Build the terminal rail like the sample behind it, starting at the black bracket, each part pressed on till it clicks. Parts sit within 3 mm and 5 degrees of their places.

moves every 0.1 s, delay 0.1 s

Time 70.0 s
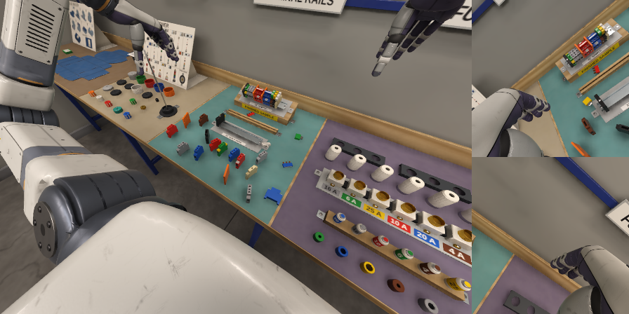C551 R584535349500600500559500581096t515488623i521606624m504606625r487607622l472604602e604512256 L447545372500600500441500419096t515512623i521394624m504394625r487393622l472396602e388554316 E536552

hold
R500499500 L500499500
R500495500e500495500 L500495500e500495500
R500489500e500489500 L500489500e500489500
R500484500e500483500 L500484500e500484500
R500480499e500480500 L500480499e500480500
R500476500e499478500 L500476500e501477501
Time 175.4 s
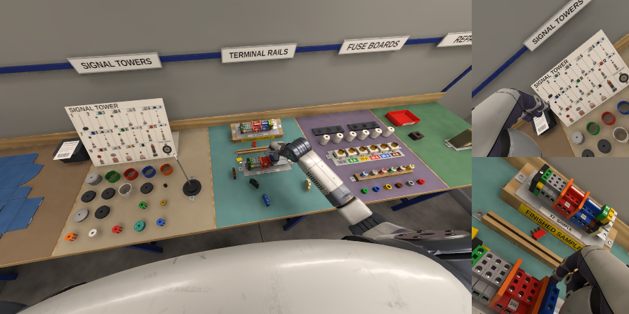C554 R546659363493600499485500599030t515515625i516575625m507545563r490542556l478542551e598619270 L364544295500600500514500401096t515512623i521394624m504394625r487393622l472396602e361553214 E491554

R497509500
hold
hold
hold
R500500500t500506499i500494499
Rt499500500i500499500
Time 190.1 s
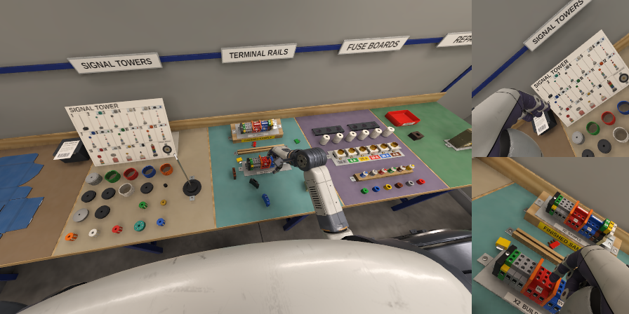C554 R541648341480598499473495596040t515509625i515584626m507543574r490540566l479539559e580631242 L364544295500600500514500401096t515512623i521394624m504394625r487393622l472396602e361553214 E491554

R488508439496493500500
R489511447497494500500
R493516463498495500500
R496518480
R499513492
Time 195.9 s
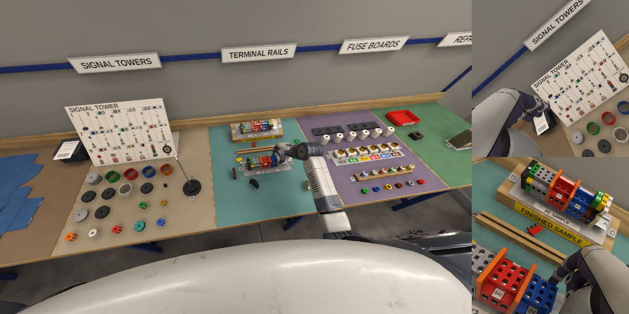C554 R552662363478598497483500599030t515515624i515576626m507545563r489542556l478542551e580629262 L364544295500600500514500401096t515512623i521394624m504394625r487393622l472396602e361553213 E491554

Rt500497500i500503500
Rt500495500i500505500
Rt500493500i500508500m500499505r500500503l501498504
Rt500497500i500505500m500499506r500499504l500499503
Rm500500506r500498507l501498506
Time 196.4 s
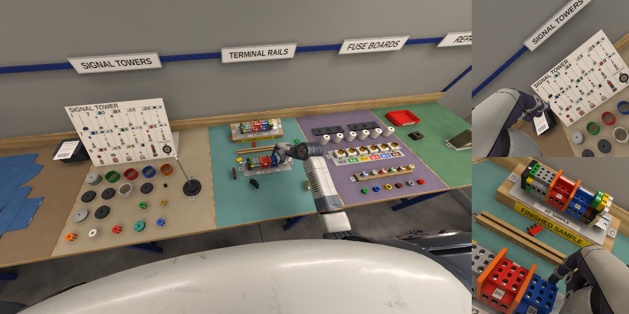C554 R552661363478598496483500599040t514509624i515583626m507544566r490542558l478541553e580629262 L364544295500600500514500401096t515512623i521394624m504394625r487393622l472396602e361553214 E491554

R500499500m500500506r500500504l500499503
R500492500m500499505r500500504l500500503
R500484502l500500502
R498478508502500500500r500500502
R497477515505501499500m500500501l501500501
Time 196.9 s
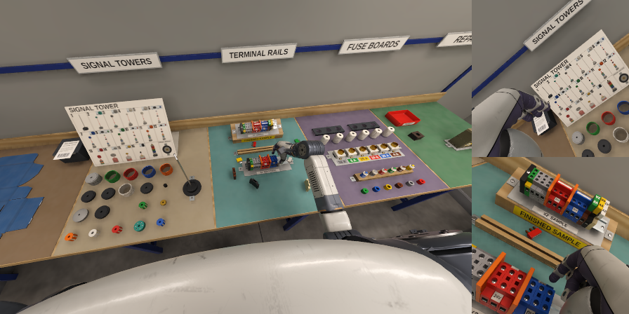C554 R552657364478598497483499599040t515509624i515584626m507543573r490541564l478540558e580629264 L364544295500600500514500401096t515512623i521394624m504394625r487393622l472396602e361553214 E491554

R496484518506501499500r500499501l501500501
R496495517505501499500
R497503512r500499501
R499507506502501500500l500500501
R500508502
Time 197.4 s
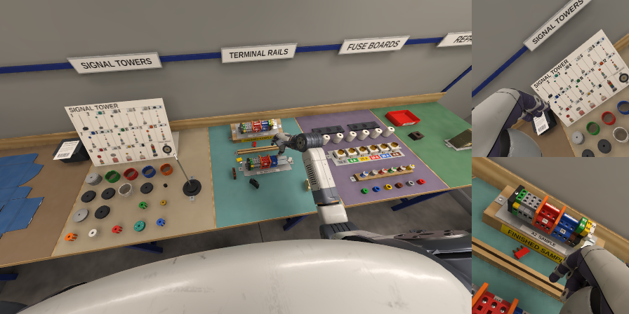C554 R550653372480598505485492598040t515509624i515584626m507543574r490540566l479539559e578628268 L364544295500600500514500401096t515512623i521394624m504394625r487393622l472396602e361553213 E491554

R500508500
R500511499
R499516500
R499518500t501501501
R499520499
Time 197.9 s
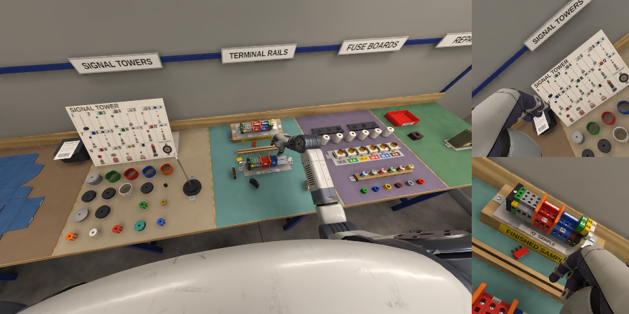C554 R550654374480598506485491598040t515508624i515584626m507543574r490540566l478539560e578628269 L364544296500600500514500401096t515512623i521394624m504394625r487393622l472396602e361553215 E491554

hold
R499521499
hold
Rt500502501
R499519498e495504490
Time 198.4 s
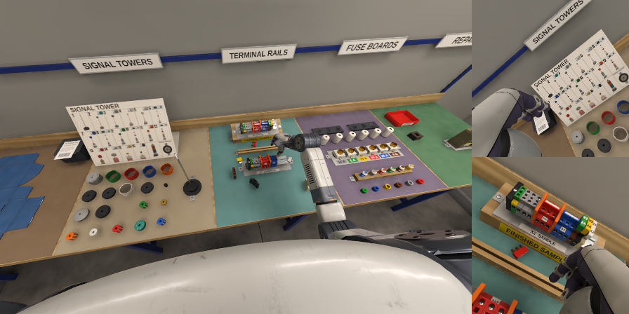C554 R550654374480598505485492599040t515509624i515584626m507543574r490540566l478539560e578628270 L364544296500600500514500401096t515512623i521394624m504394625r487393622l472396602e361553215 E491554

R499510498e496504491
R498501498e498503493
R492493496502500500500e496502494
R484487492501500499500
R468486484500500498500t500499500
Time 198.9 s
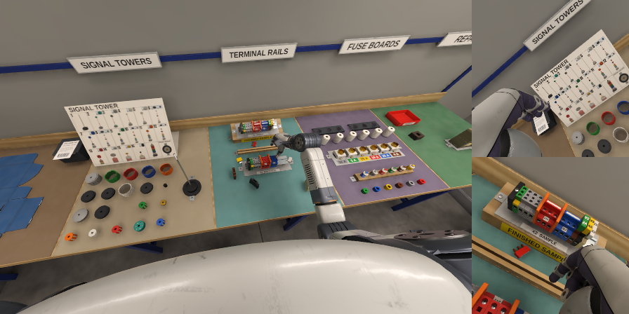C554 R548652371481598504485493599038t515511625i515584626m507543574r490540566l478539560e575629267 L364544295500600500514500401096t515512623i521394624m504394625r487393622l472396602e361553213 E491554

R455490478499500497500e486505494
R446495474499500496500e488504494
R446499474498500496500e494502498
R444502473498499497500e497499503
R445504474498499497500e497498508
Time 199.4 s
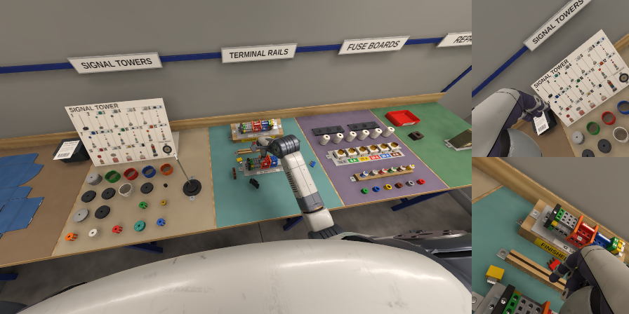C554 R523649359487599502484496599039t515510625i515584626m507543574r490540566l478539560e571630266 L364544295500600500514500401096t515512623i521394624m504394625r487393622l472396602e361553213 E491554

R449508475498500496500e493498510
R454511478498500497500e492498511
R468516485499499498500e495499507
R483517492499499498500e500499504
R494512496e502499502
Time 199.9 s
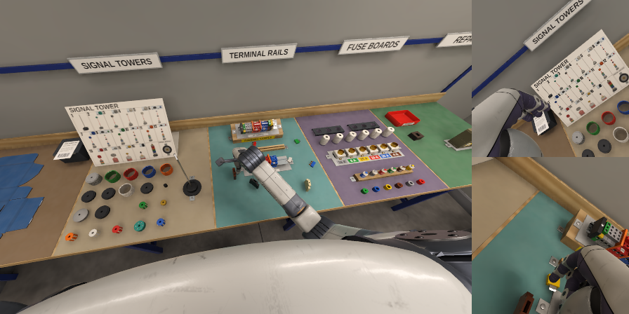C554 R501655348493600499483499599039t515510625i515584626m507543574r490540566l478539560e568630270 L364544295500600500514500401096t515512623i521394624m504394625r487393622l472396602e361553213 E491554

R499504499
hold
hold
R500513500
R501524501
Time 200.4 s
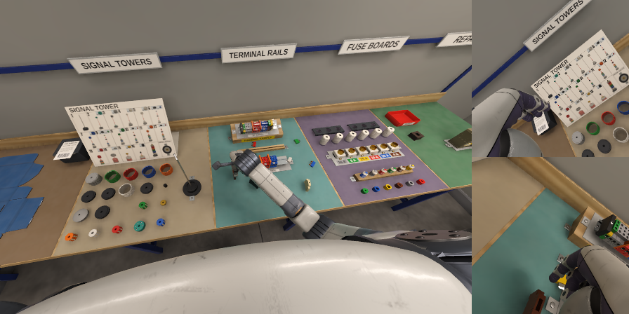C554 R499657348493600499483500599039t515510625i515584626m507543574r490540566l478539560e568630270 L364544295500600500514500401096t515512623i521394624m504394625r487393622l472396602e361553213 E491554

R501524500
R501517500
R500509500
hold
hold
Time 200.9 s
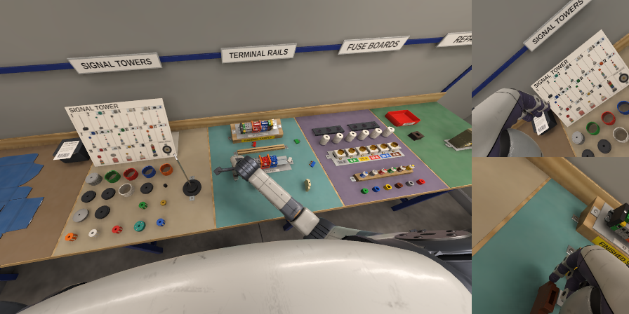C554 R500666348493600499483500599039t515510625i515584626m507543574r490540566l478539560e568630268 L364544295500600500514500401096t515512623i521394624m504394625r487393622l472396602e361553213 E491554

hold
Rt500502500i500496500
hold
Ri500496500
Rt500502500i500495500
Ri500495500
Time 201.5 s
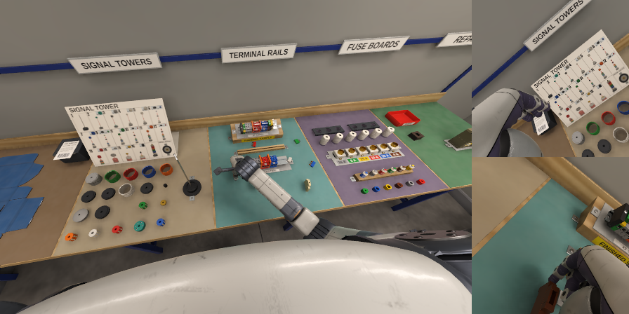C554 R500666348493600499483500599035t515511625i515580626m507543574r490540566l478539560e568630268 L364544295500600500514500401096t515512623i521394624m504394625r487393622l472396602e361553213 E491554

Rt500502500i500494500
Rt500503500i500494500
Rt500499499i500498499
Rt500504499i501495499m500500499r500500499l501500499
Rt501509499i502491498m500500497r500500497l501500497
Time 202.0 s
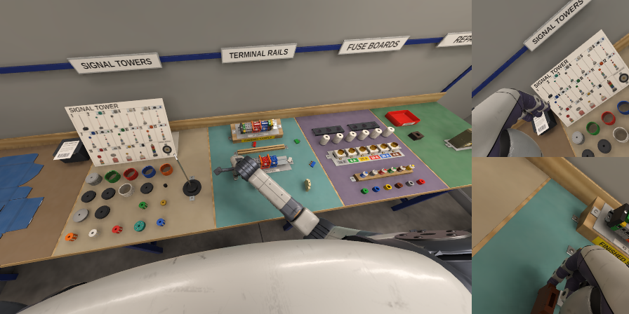C554 R500666348493600499483500599032t515512625i515574625m507543574r490540566l478539560e568630268 L364544295500600500514500401096t515512623i521394624m504394625r487393622l472396602e361553213 E491554

Rt501513499i502489498
Rt501512499i501490498m500500497r500500497l501500497
R500499500t501513498i501488498m500500497r500500497l501500498
R500492500t501512499m500500497l500500498
R501482500i501488498m500500497r500500497l500500498
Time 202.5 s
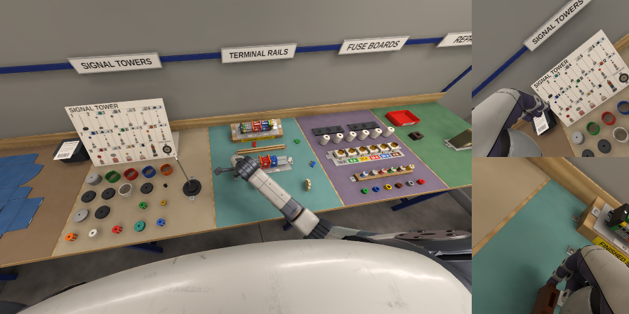C554 R500666348493600499483500599030t515513624i515573625m507543569r490540561l479539556e568630268 L364544295500600500514500401096t515512623i521394624m504394625r487393622l472396602e361553213 E491554

R510470503m500500497l500500498
R521462506m500500497r500501497l500501498
R538463511
R550470514m500501497r500501498l500501498e535489509
R558477517e541486507
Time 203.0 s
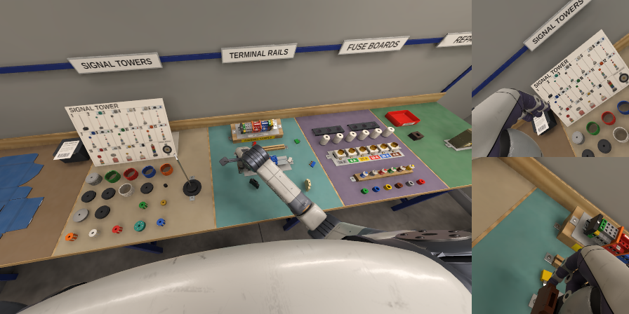C554 R512649351493600499483500599030t515513624i515573625m507543565r490540558l478540553e578627272 L364544295501600500514500401096t515512623i521394624m504394625r487393622l472396602e361553213 E491554

R560484517e541485502
R562490518500501500500m500501499r500501499l500501499e540483498
R561495518
R561503518
R557512516r499502499
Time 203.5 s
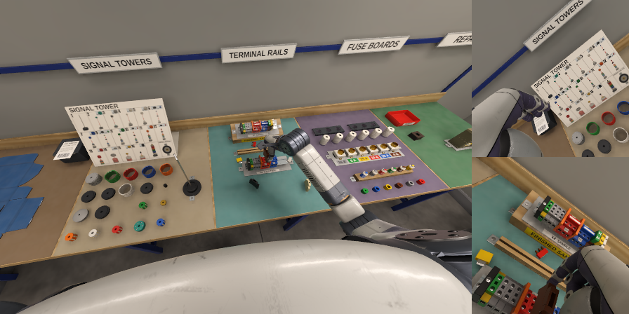C554 R544643360493600499484500599031t515513624i515573625m507545563r490541556l478542551e599618271 L364544295500600500514500401096t515512623i521394624m504394625r487393622l472396602e361553213 E491554

R536525511
R512535504
R498533500500500499500
R495523499
R497511499
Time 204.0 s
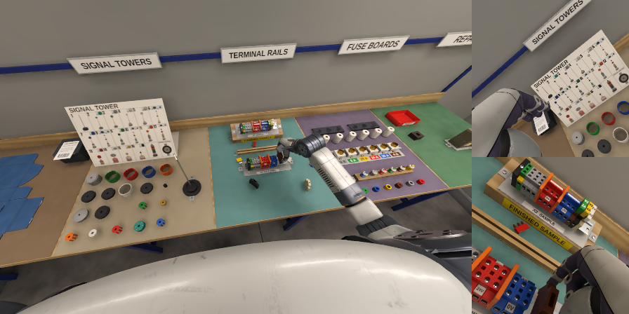C554 R556657364493600499484500599031t515513624i515573625m507545563r489543556l478542551e601618267 L364544295500600500514500401096t515512623i521394624m504394625r487393622l472396602e361553213 E491554

hold
R500500500
hold
hold
R498503501
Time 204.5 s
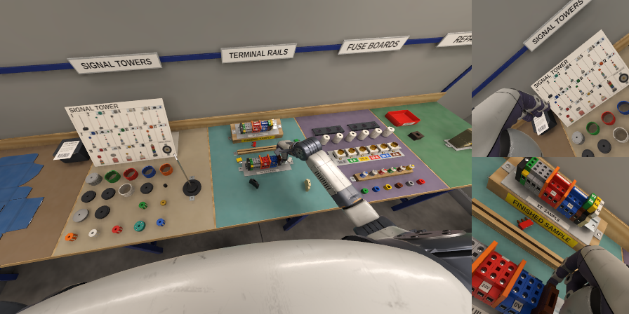C554 R555659364494600499484500599031t515513624i515573625m507545563r489543556l478542551e600619267 L364544295500600500514500401096t515512623i521394624m504394625r487393622l472396602e361553213 E491554

R497506502
R497508502499500501500
R498506501
R499503501500500500500
hold
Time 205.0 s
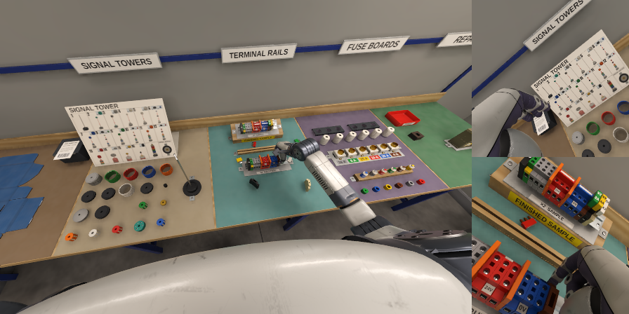C554 R554662364493600498484501599031t515513624i515573625m507545563r489543556l478542551e599619267 L364544295500600500514500401096t515512623i521394624m504394625r487393622l472396602e361553213 E491554

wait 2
Rt501506499i500494499
Rt501500500i501500500
Rt500498500i500502500
Rt500496500i500504500
Rt500494500i500510500m500499503r500499502l500499501
Rt500496500m500499506r501497503l501497503
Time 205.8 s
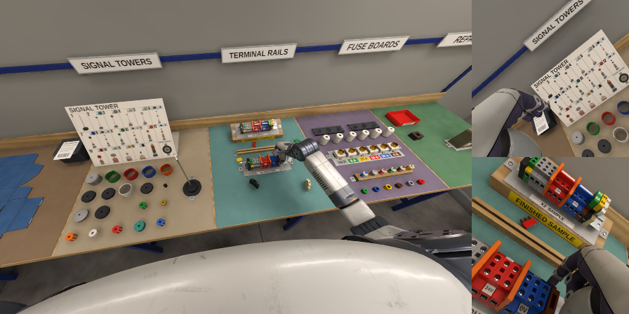C554 R554662364493600498484501599038t515509624i515579625m507545563r490543556l478542551e599619267 L364544295500600500514500401096t515512623i521394624m504394625r487393622l472396602e361553213 E491554

Rt500501500i500505500r500499505l500499504
Rm500500506r500499504l501499503
R500496500m500500505r500501505l500501504
R500489500m500500505r500499505l501499504
R500481504501500502500r500499504l501499504
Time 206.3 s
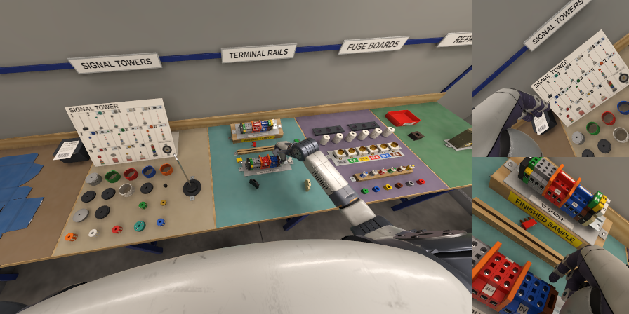C554 R554659364493600498484500599040t515509624i515584625m507544573r490541564l478540557e599619268 L364544295500600500514500401096t515512623i521394624m504394625r487393622l472396602e361553213 E491554

R499477510503500505500r500500502
R498480515504500507500r500500501
R498490518504500508500
R499499515503500507500
R499506508502500505500
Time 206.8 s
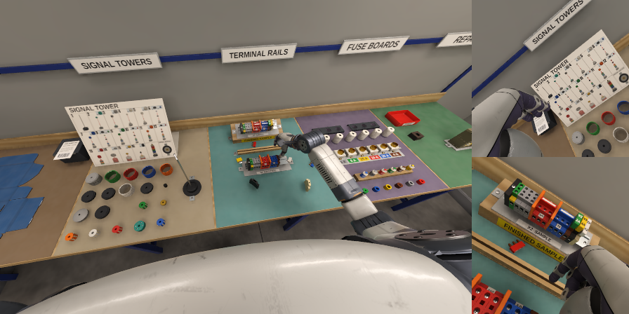C554 R553652372482598504484493598040t515509624i515584625m507544574r490540566l479539559e599618271 L364544295500600500514500401096t515512623i521394624m504394625r487393622l472396602e361553213 E491554

R500508503
R500508500
R500509500
R500513500
R500517499
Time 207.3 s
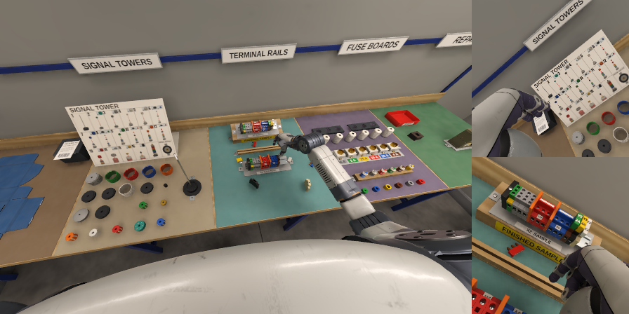C554 R553654374480598505484491598040t515509624i515584625m507544574r490540566l479539559e599618272 L364544296500600500514500401096t515512623i521394624m504394625r487393622l472396602e361553214 E491554

R500519499
R499520499
Rt500501501
R500520499
Rt500502501
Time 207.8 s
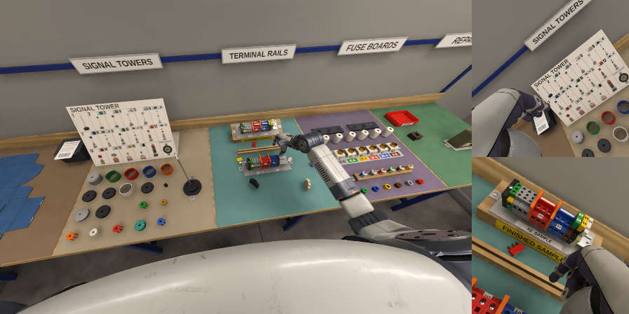C554 R553654374480598504484492598041t515508624i515584625m507544574r490540566l479539559e598618273 L364544296500600500514500401096t515512623i521394624m504394625r487393622l472396602e361553215 E491554

hold
R499515498
R499505498
R497497496502498500500t500502501
R492489490502494499500
R482485477501488498500t500500501
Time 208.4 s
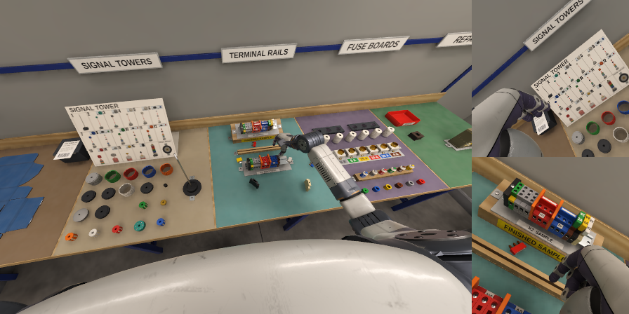C554 R552653371481598503482493598038t515511625i515584625m507544574r490540566l479539559e600618270 L364544295500600500514500401096t515512623i521394624m504394625r487393622l472396602e361553213 E491554

R470487461500481497500t500499500
R462494450499477496500
R459500448499477495500
R460505448499477495500
R462509450500477495500
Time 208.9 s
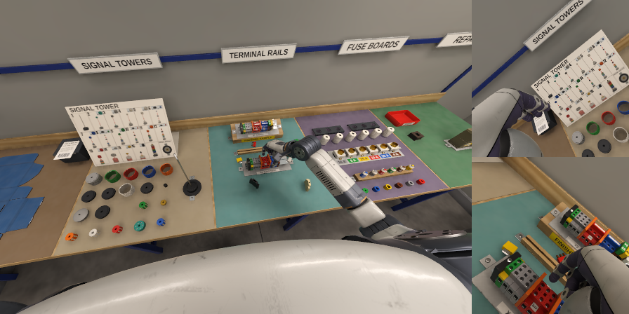C554 R535650349488599497448496585039t515510625i515584625m507544574r490540566l479539559e604616266 L364544295500600500514500401096t515512623i521394624m504394625r487393622l472396602e361553214 E491554

R469513459500480496500
R480517474500486497500
R490515488500492499500
R496509496
R500503500499499500500
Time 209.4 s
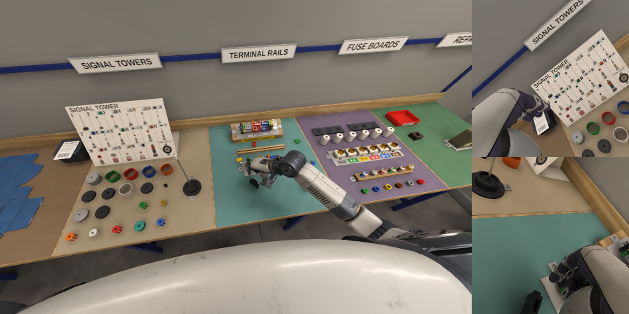C554 R523657334495600495427499568039t515510625i515584625m507544574r490540566l479539559e603617264 L364544295500600500514500401096t515512623i521394624m504394625r487393622l472396602e361553213 E491554

hold
hold
R500512500
R500524501
R500525500
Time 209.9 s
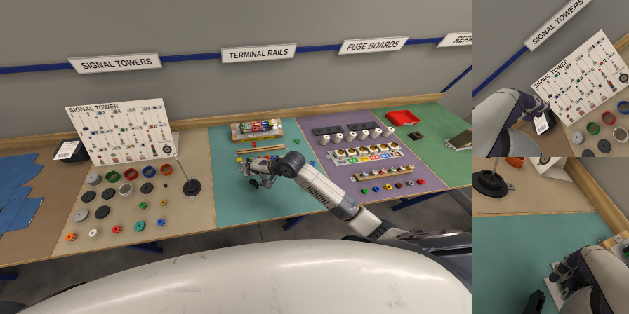C554 R523660334495600495427500568039t515510625i515584625m507544574r490540566l479539559e603618263 L364544295500600500514500401096t515512623i521394624m504394625r487393622l472396602e361553214 E491554

R500517500
R500509500
hold
hold
hold
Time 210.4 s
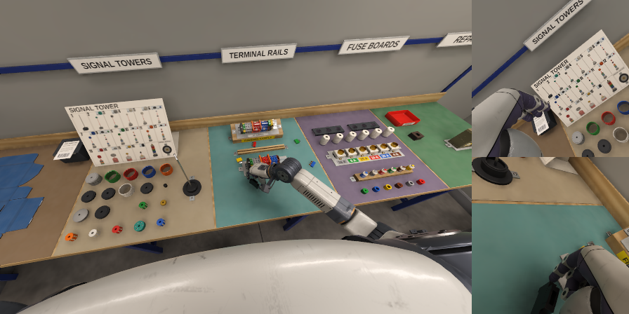C554 R523666334495600495427500568039t515510625i515584625m507544574r490540566l479539559e602619262 L364544295500600500514500401096t515512623i521394624m504394625r487393622l472396602e361553213 E491554

Rt500503499i500495500
hold
Rt500504500i500495500
Rt500504500i500495500
Rt500504500i500495500
Rt500499500i500499500
Rt500504500i500496500
Rt501509499i501492499m500500497r500500497l500501498
Rt501512499i501489499l501500497
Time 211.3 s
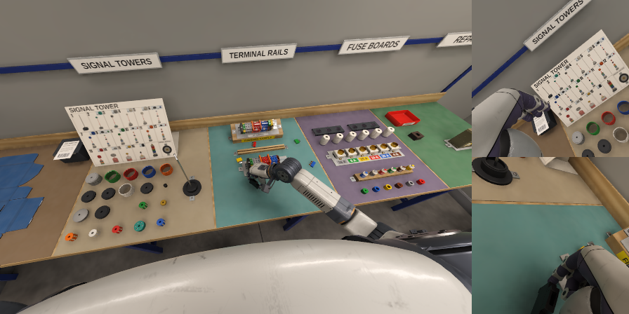C554 R523666334495600495427500568031t515514624i515576625m507544574r490540566l479539559e602619262 L364544295500600500514500401096t515512623i521394624m504394625r487393622l472396602e361553213 E491554

Ri501490498m500500497r500500497l501500497
Rt500513498i501488498m500500497r500500497l501501497
Rm500500497r500500497l501500498
R500495500t501513498m500500497r500500497l500500498
R500487500m500500497r500500497l500500498
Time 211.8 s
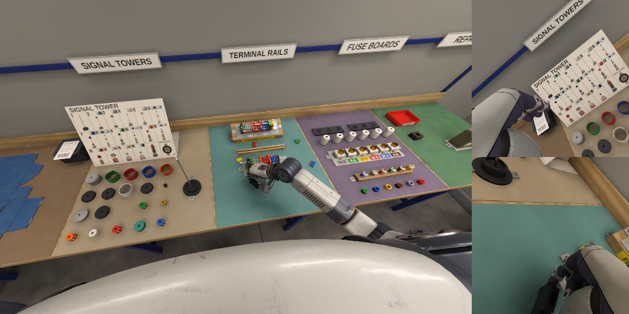C554 R523666334495600495427500568029t515516624i515576625m507544569r490540561l479540555e602619262 L364544295500600500514500401096t515512623i521394624m504394625r487393622l472396602e361553213 E491554

R504475504500503500500
R512464510500508500500m500500497r500501498l500501498
R524460519500513500500
R537464529500518500500m500500497r500501498e510492506
R545474536500521500500e508492506
